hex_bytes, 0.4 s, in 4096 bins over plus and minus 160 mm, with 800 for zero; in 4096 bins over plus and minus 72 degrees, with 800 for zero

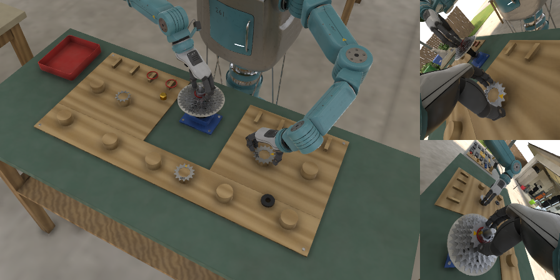R -15 824 841, 2 100 -2, 61 -2 -80, 48, tips 15 15 124, 24 78 125, 6 78 125. L 180 924 673, -1 100 2, 73 2 -68, 66, tips 15 -5 124, 24 -86 126, 6 -87 126. Base. Camera 960, 1 79 62, 100 -2 0

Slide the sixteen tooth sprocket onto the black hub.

8008008008008008007958008008008008008008008008008007FF7CE800800800575800800800800800800800800800800800800
